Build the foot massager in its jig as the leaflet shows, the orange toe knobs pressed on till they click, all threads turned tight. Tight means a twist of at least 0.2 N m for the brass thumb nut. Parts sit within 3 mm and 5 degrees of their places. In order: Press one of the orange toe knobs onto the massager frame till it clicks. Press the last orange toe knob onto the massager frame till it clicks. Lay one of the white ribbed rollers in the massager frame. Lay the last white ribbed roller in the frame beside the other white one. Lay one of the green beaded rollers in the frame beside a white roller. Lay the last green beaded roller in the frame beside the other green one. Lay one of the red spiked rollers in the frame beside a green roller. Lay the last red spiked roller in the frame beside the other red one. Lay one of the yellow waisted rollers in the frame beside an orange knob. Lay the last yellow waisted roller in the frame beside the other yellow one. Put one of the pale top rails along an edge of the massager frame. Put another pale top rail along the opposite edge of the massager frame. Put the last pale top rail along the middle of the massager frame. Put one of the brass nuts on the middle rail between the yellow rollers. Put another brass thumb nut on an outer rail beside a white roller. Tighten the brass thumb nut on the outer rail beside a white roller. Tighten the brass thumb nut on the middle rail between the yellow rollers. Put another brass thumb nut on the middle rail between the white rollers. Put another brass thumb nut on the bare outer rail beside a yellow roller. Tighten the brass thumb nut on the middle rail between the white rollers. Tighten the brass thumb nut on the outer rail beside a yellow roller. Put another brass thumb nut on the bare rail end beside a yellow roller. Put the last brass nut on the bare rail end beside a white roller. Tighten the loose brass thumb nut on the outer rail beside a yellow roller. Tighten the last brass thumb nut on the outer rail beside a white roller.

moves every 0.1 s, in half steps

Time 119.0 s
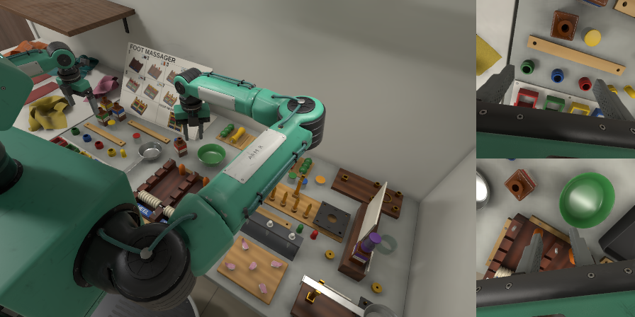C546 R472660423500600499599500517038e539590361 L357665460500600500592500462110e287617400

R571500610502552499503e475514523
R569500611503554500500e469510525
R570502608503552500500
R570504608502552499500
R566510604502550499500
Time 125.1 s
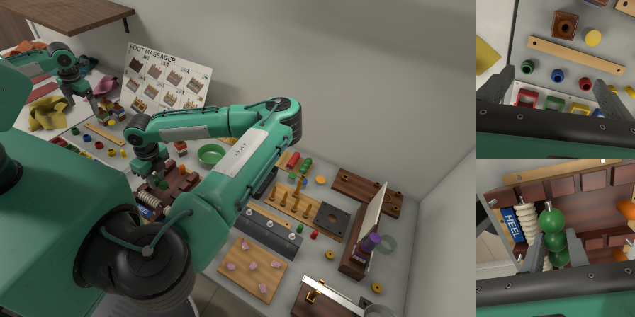C546 R445676380506600496552501586030e530597368 L357665460500600500592500462110e287618400

R500520497
R500506497
hold
R502498499
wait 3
R502498499
hold
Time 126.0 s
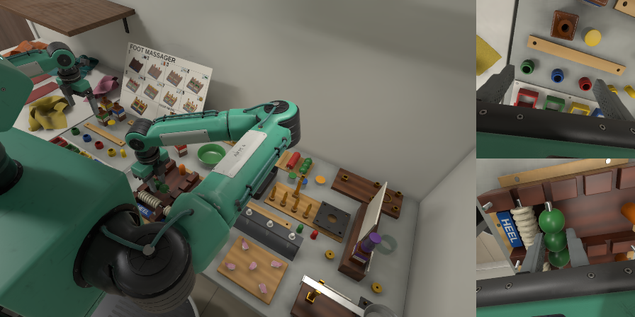C546 R445679380506600496551501586030e529599369 L357665460500600500592500462110e287618400

hold
hold
R500510497502500499500
R500520497503500497500
R500520497
R499516498
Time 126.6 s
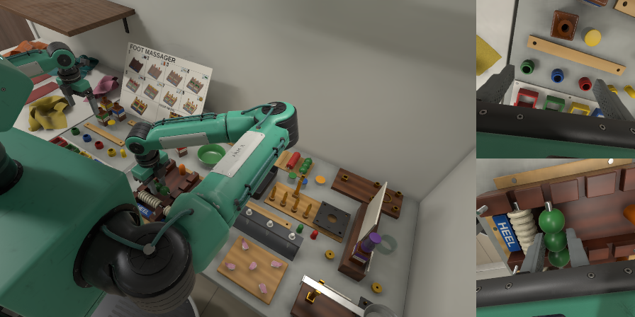C546 R445682380507600497551499586030e528601369 L357665460500600500592500462110e287618400

R499514498
R499512498
R499510498503500503500
R500512497505500509500
R500512497505500509500
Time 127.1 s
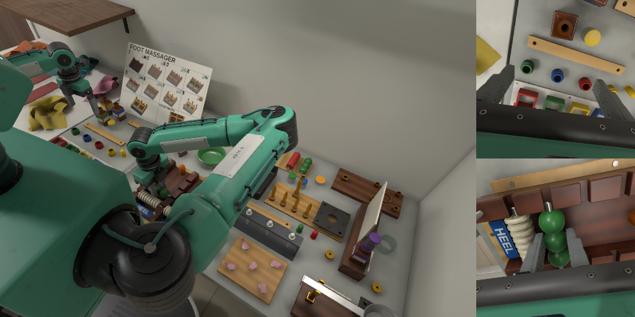C546 R444686380504600498551499586030e529604369 L357665460500600500592500462110e287618400

R502510499505500506500
R500506497
hold
hold
R502502499498500501510
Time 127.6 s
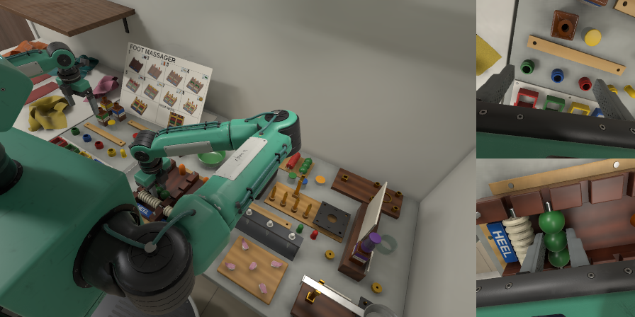C546 R444687380502600501551499586030e531605368 L357665460500600500592500462110e287618400

R502502499498500501505
R502498499
R500490497
R500476497
R500460497
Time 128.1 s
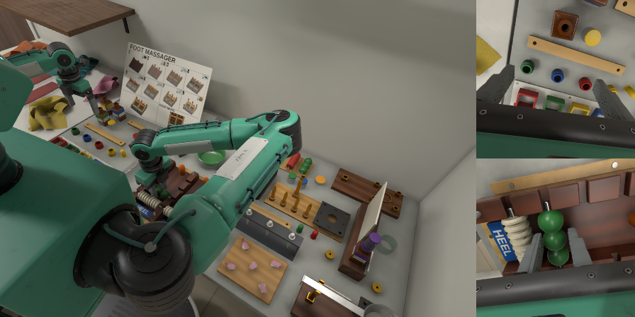C546 R444685380501600500551500586035e531604368 L357665460500600500592500462110e287618400

R500428497
R504400499e510436490
R515396503500504500500e521434481
R533412506500512500500e530448470
R572438519500524500500e558464448
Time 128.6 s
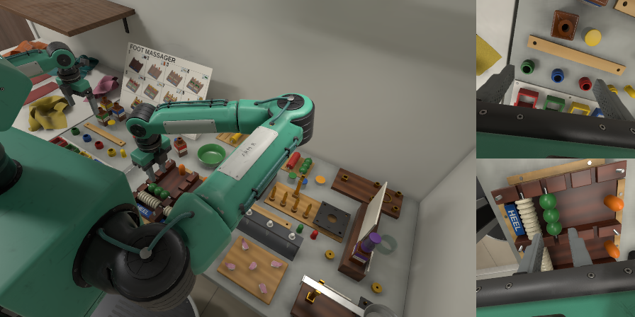C546 R446665381501600500553499585035e536590363 L357665460500600500592500462110e287618400

R608460529500536500500
R629478535501542502500
R633490537500544500503
R633498537500544500500
R630500537502544499500e552500424
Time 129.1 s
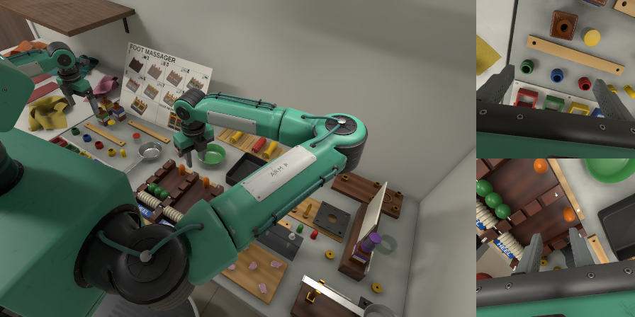C546 R479658391500600500581500558038e556589342 L357665460500600500592500462110e287618400

R630500537502544499500
R628496538502544499500
R631498535500544500500
R631500535500544500500
R630500537500542500500e516506466
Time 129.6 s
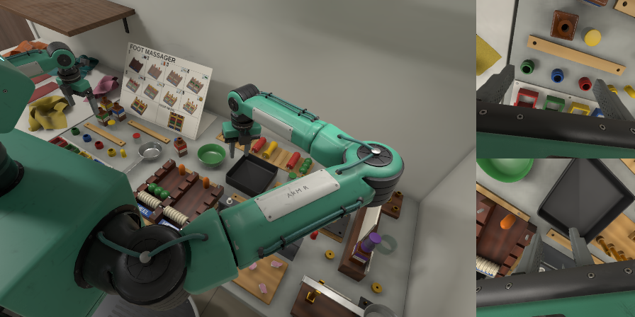C546 R513658401500600500598500522038e566591325 L357665460500600500592500462110e287618400

R630500537502542499500e511502476
R631498538500544497500e507504484
R630500537500544497503e503510495
R627500536502544499500e500506503
R627500536502544499500
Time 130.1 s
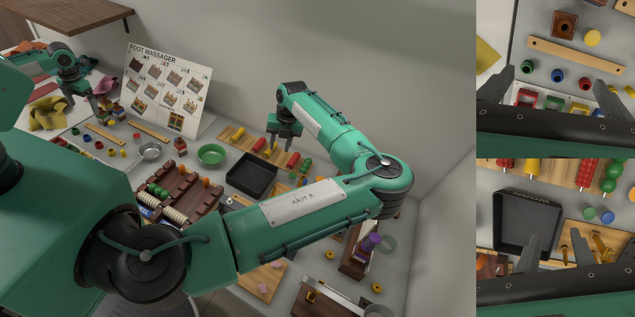C546 R548658411500600500598500482041e568592320 L357665460500600500592500462110e287618400

R623504537502542499500
R616514535500538500500
R598534529500534500500
R576552524502526499500e485526538
R541574513502514499500e487530528
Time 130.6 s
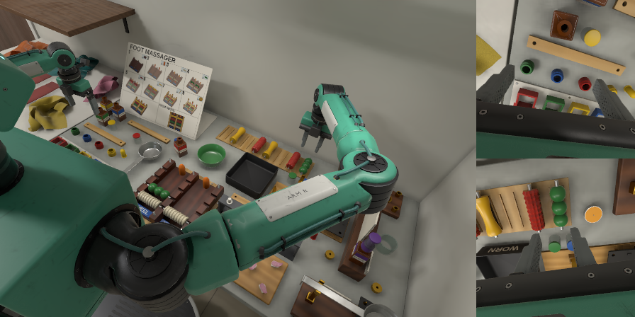C546 R576665419499600500587501451041e566597327 L357665460500600500592500462110e287618400

R512586506
R497574500500500497500
R496550498
R497524500502500499500
R499506498
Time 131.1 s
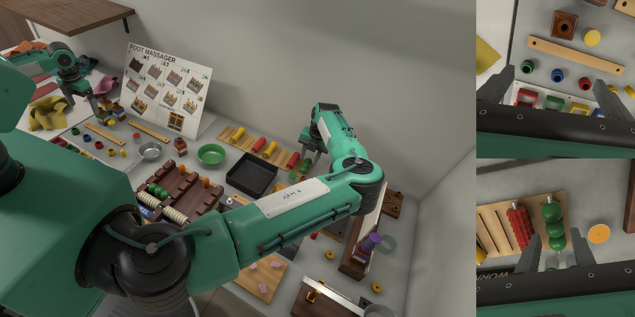C546 R578681419500600500586500449041e565604330 L357665460500600500592500462110e287618400

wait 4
R499498498
hold
hold
R499516498
R499532498500502500500
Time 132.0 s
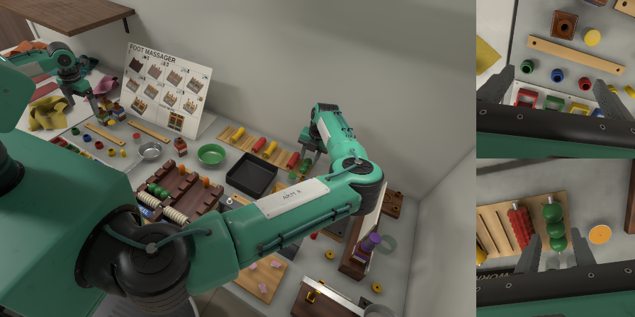C546 R578682420500600500586500449041e565605330 L357665460500600500592500462110e287618400

R499542498
R499538498
R499526496
R500510497501500502460
hold
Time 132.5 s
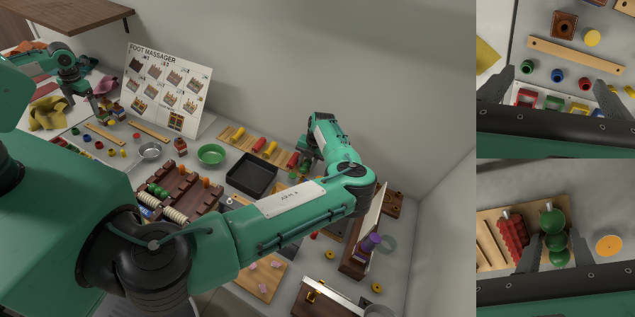C546 R578690420500600500586500448031e564609331 L357665460500600500592500462110e287618400

R500500497500500500500
hold
hold
hold
R500482497
R500460497e500476500
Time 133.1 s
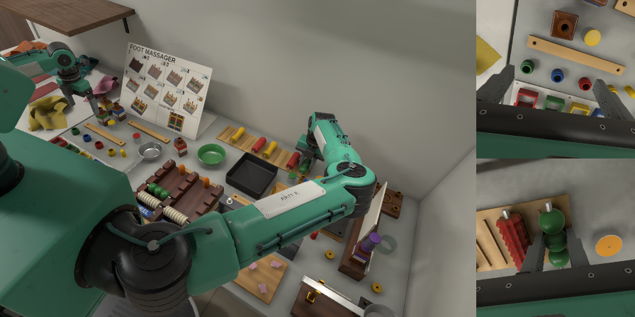C546 R578689420500600500586500448030e564609331 L357665460500600500592500462110e287618400

R500422500
R499394498
R497382497
R489388493500496500500e502452490
R460412479500484500500e508458478
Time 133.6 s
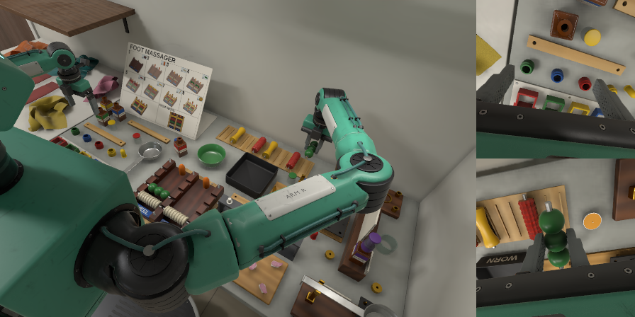C546 R577664419500600500586500449030e566597327 L357665460500600500592500462110e287617400

R426436462501470502500e514468463
R399460448501458502500e516478456
R385480441500454503500
R379492439500450503500
R379498439500450503500
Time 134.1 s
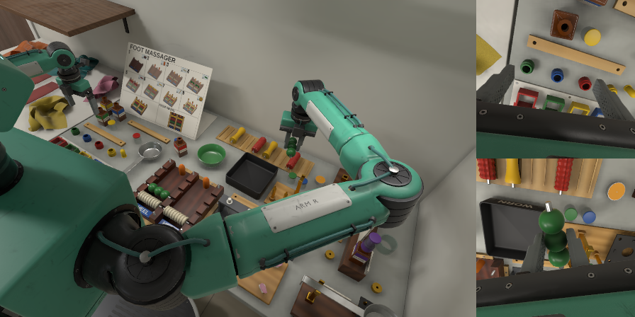C546 R551655407499600501598501483030e570591315 L357665460500600500592500462110e287618400

R376500438503448503500e505498483
R373500438503448503500e502496490
R376500438503450503500e498496501
R376500438501450502500
R376500438501450502500
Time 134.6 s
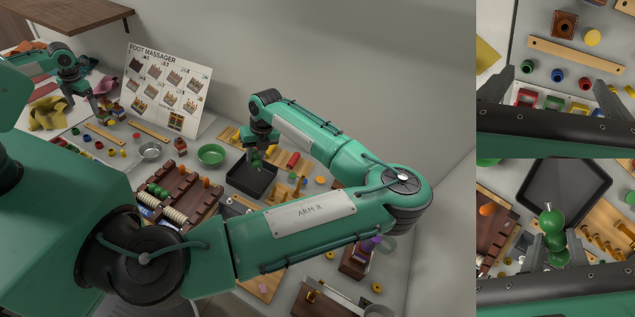C546 R519655391498600502596502528030e571590313 L357665460500600500592500462110e287618400

R377500440503450503500
R376500438503450503500e484496544
R377500440503450503500e479488553
R377508440501450502500
R385518444501454502500
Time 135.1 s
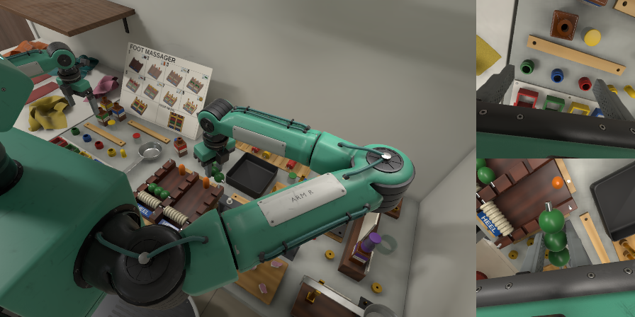C546 R487655376496600503574501567030e566589324 L357665460500600500592500462110e287618400

R396538448503458503500
R414560454503464503500
R440580467501476502500
R466586481501486502500e479550540
R487574490
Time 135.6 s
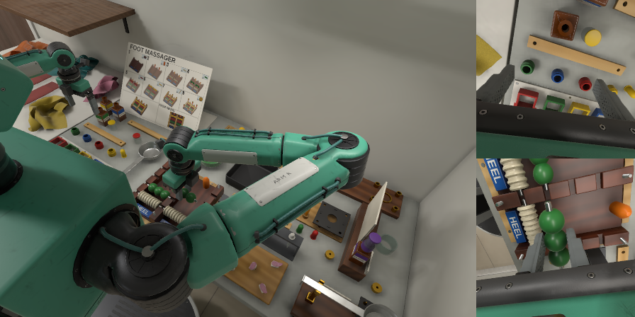C546 R467672367494600503553501585030e558598341 L357665460500600500592500462110e287618400

R497550497
R502524499
hold
hold
hold
R501506494500500497500
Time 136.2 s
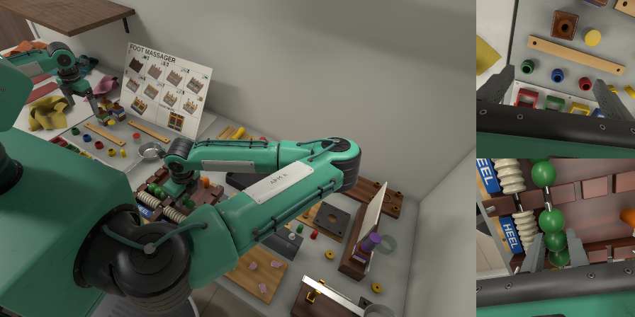C546 R467679367494600503552500585030e557602342 L357665460500600500592500462110e287618400

R502516493
R501518494
R500514497
R502512496
R503512497499498498500
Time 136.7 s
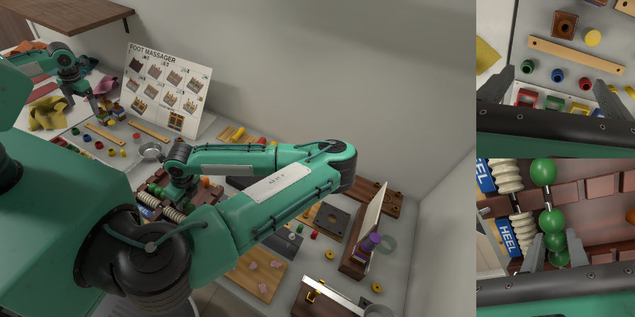C546 R467683366495600503552500585030e557605343 L357665460500600500592500462110e287618400

R503514497498498494500
R500514497497500493500
R500512497497502493500
R500510497495500494500
hold
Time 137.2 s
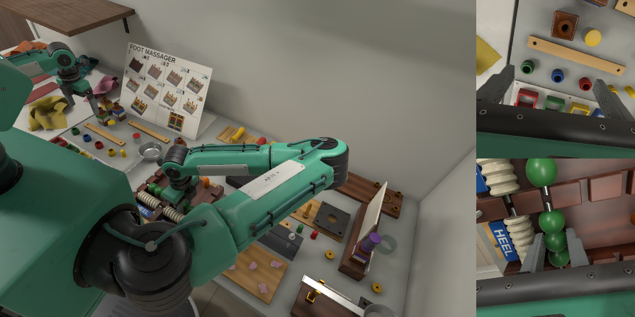C546 R467687366501600500552500586030e554606347 L357665460500600500592500462110e287618400

hold
R502500499
hold
R502500499500500500510
R502500499502500499505
hold
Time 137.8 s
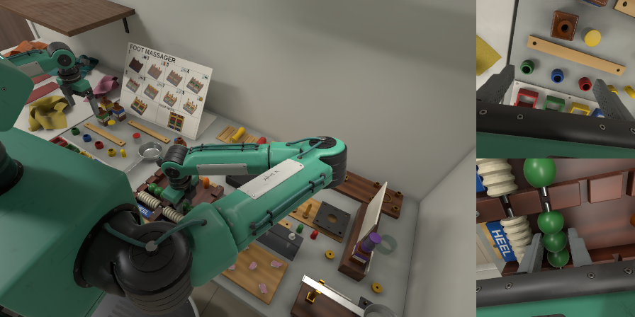C546 R467687366501600499551500586035e553606347 L357665460500600500592500462110e287618400

R500496497
R502492499
R502478499
R502458499
R500428497
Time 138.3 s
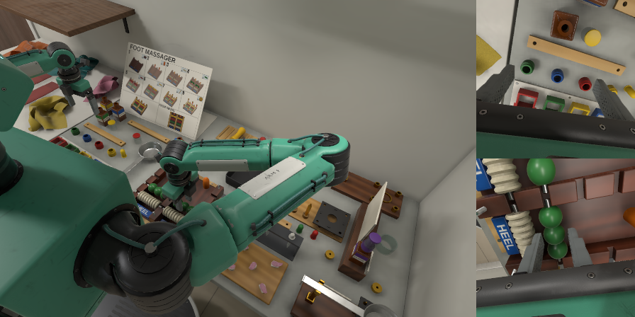C546 R468681366502600500551499586035e554603347 L357665460500600500592500462110e287618400

R504402499500502500500e507434487
R519402508500508500500e514432473
R540420521500518500500
R572446542500534500500
R602466559501546502503
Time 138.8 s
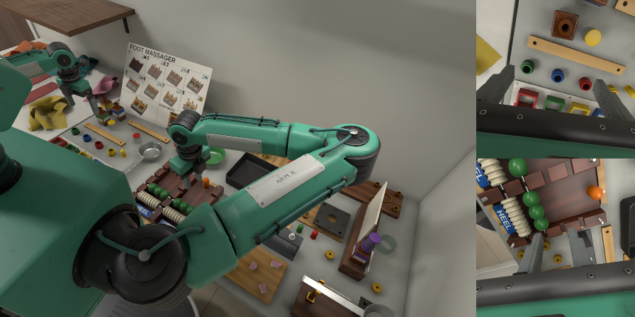C546 R478661373501600500566499575036e559590337 L357665460500600500592500462110e287618400

R618484567500552500500
R618494567500552500500e531502439
R615498569502554499500e522502454
R616498571502554499500e515506467
R618500569502554499500e511504476
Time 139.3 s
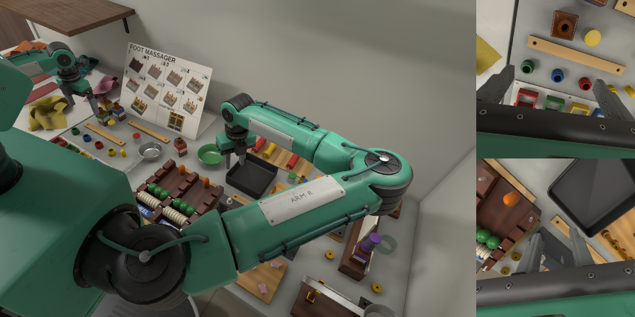C546 R509659391500600499594500535038e568591322 L357665460500600500592500462110e287618400

R618500569502554499500
R618500569502554499500
R618500569502554499503
R616500571502554499500e492506522
R616500571502554499500e488504530
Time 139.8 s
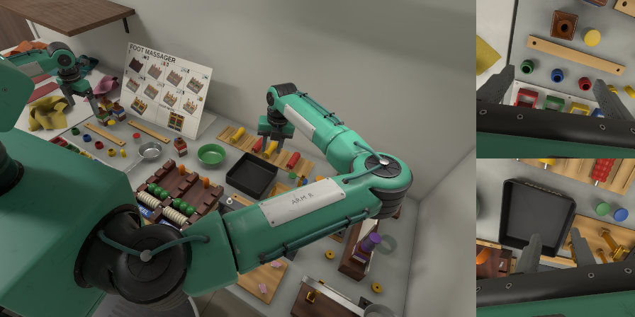C546 R537659408500600499600500492041e568592321 L357665460500600500592500462110e287618400

R612504569502552499500e485508538
R607514565502550499500e479512548
R595530560502544499500
R581546550502538499500
R547568529502522499500
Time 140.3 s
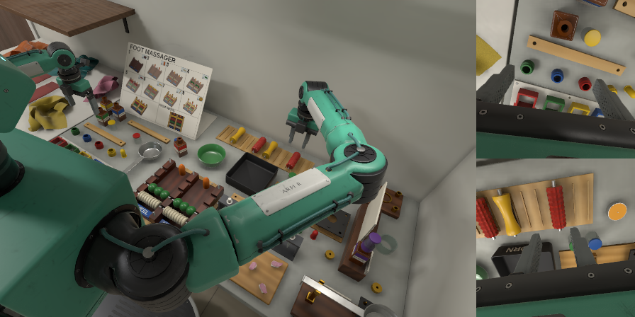C546 R566666425499600500586501449041e563596332 L357665460500600500592500462110e287618400

R519584511500510497500
R501576502
R497552500e491520515
R497524500
hold
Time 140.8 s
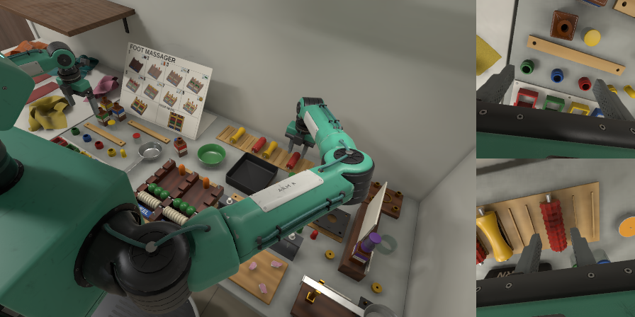C546 R567680426500600500585500447041e562603335 L357665460500600500592500462110e287617400

hold
hold
R499506498
R499516498501498502500
R499530498
R500538497
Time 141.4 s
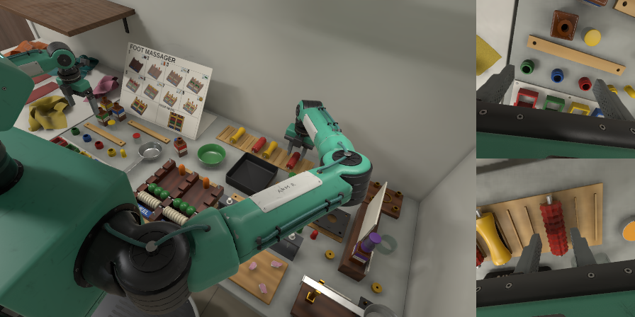C546 R566684426500600500586500448041e561606336 L357665460500600500592500462110e287617400

R499534498
R500524497
R502510499
R500506497500500500460
hold
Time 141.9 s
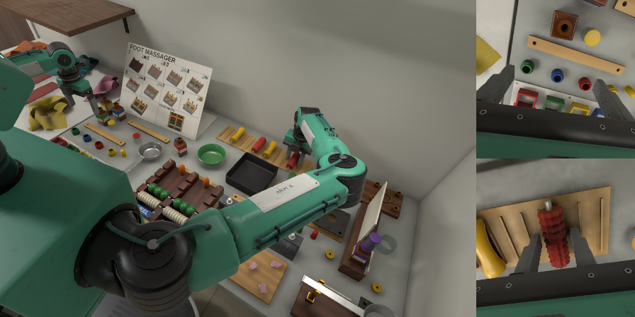C546 R566690426500600500586500448040e561609337 L357665460500600500592500462110e287617400

hold
hold
hold
hold
R500482497
R500462497
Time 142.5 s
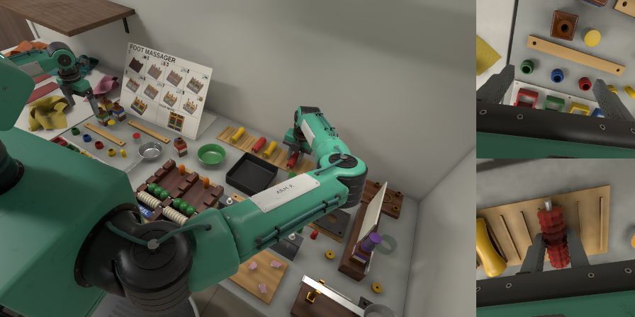C546 R566688426500600500586500448030e561608336 L357665460500600500592500462110e287617400

R500426497e503464497 Le503502503
R500400497e503450495
R497388497
R489396493500496500500
R460416476501480502500
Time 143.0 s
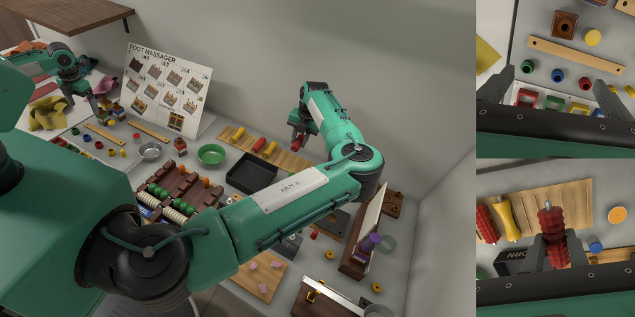C546 R565663425500600501587500451030e563597333 L357665460500600500592500462110e287618400

R428440458501464502500
R402464443501452502500e517476461
R390480437503448503500
R385492434504444505500
R385498434501444504500
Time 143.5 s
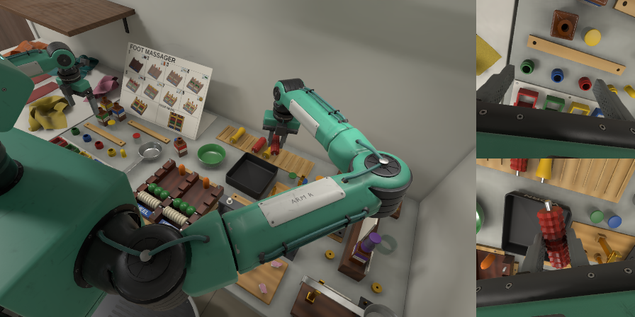C546 R538656410498600503600503494030e568592321 L357665460500600500592500462110e287617400

R383500435501444504500e506498485
R383500435503444503500e502496493
R380500435505442503500e500500500
R382500433505444503500e498502507
R382500433505444503500e492502519
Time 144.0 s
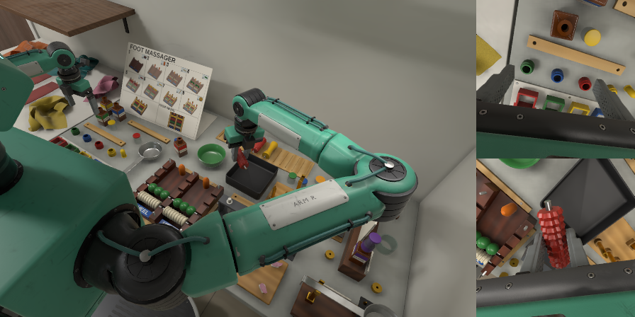C546 R507656394494600504590503543030e569591319 L357665460500600500592500462110e287617400

R383502435505444503500e489500527
R384506437504444502500e486498537
R389516436504446502500
R401534444504452502500
R414554451504460502500
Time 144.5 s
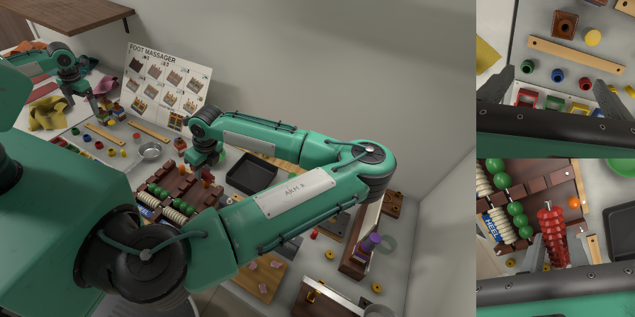C546 R479662378492600505560501580030e564592329 L357665460500600500592500462110e287617400

R441574465504472502500
R468582480503484503500
R487570487e490538516
R498546494
R500520497502500499500
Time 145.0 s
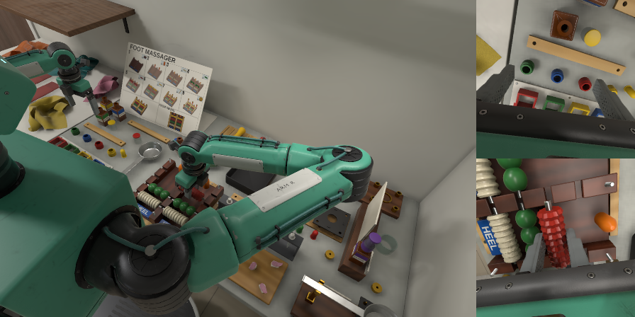C546 R473679375490599505552501586030e561602336 L357665460500600500592500462110e287618400

hold
R500500497
hold
hold
R500504497
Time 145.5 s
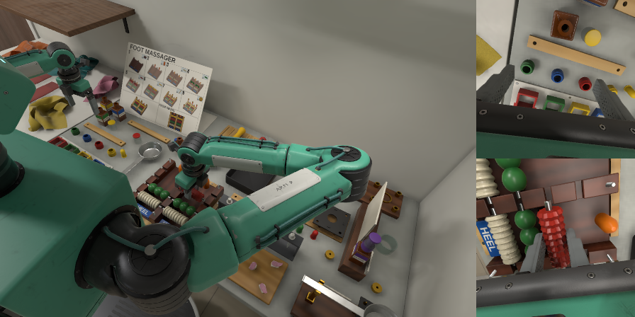C546 R473679375490599506552500586030e561603337 L357665460500600500592500462110e287618400

R502512496499500498500
R503514495
R505512496
R505512496500500497500
R502512496499500496500
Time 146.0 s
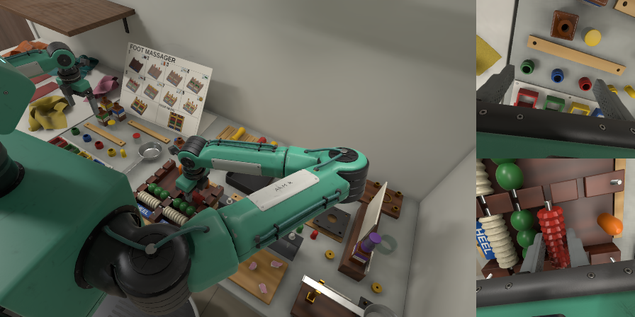C546 R473683375492600505552500586030e561605337 L357665460500600500592500462110e287618400

R500516497495500491500
R500518497492500486500
R500516497492500486500
R500512497495500491500
hold
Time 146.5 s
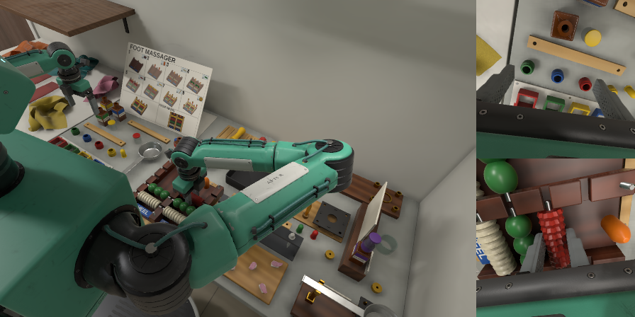C546 R473687375501600500552500586030e556606344 L357665460500600500592500462110e287618400

R502500496499500498500
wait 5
R503500497
hold
hold
R503500497500500500510
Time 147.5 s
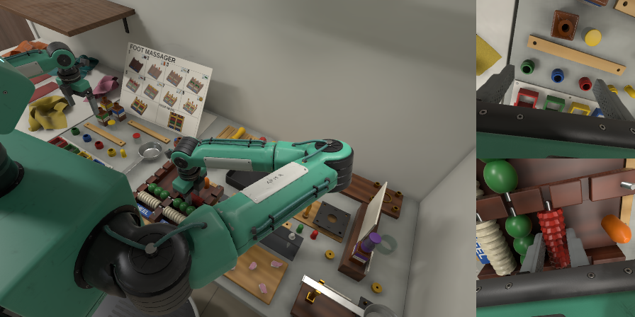C546 R473687374501600499552500586033e556606344 L357665460500600500592500462110e287618400

R503500497500500500505
R501498494
R499492496
R500480497
R502464499
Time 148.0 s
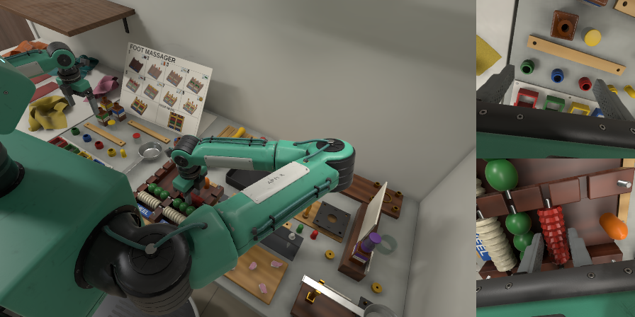C546 R473684374501600499552500586035e556605344 L357665460500600500592500462110e287618400

R502436499
R503412500500502500500e505442491
R512408511500508500500e504442486
R524422527500518500500
R548446556500536500500
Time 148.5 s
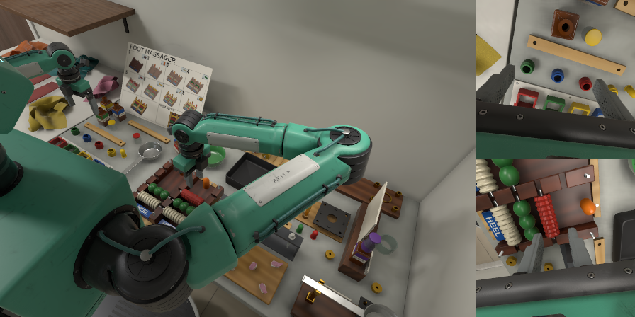C546 R477664379501600499559500580035e558593340 L357665460500600500592500462110e287618400

R569462583500552500503
R581482594500560500500e512492483
R582492595503560500500
R582496595503562500500
R581500594502562499500
